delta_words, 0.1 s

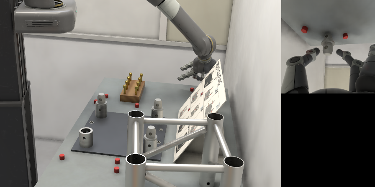R 353 697 1775, 20 79 58, -94 0 33, 54, tips 0 -39 176, 30 125 157, 0 37 178, -30 125 157. Base. Camera 775, 2 41 91, 100 -4 0

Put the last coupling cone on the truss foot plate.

R right 1 down 11 tipaway 0 close 23t500512500i500500501m500487500r500500501 B500500500
